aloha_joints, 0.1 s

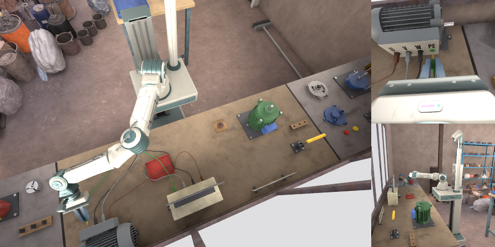R joints 23 87 -76 69 132 83 80, 596 -525 87, 75 0 -66, 1 -100 1, 12. Torso joints 546. Base. Camera 689 -75 1044, -37 16 -92, 35 94 2
[0.399, 1.526, -1.323, 1.205, 2.295, 1.440, 1.392, 0.11, 0.546, 0.000, 0.000, 0.000]

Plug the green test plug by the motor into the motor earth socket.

[0.398, 1.527, -1.322, 1.202, 2.296, 1.436, 1.394, 0.00, 0.546, 0.000, 0.000, 0.000]
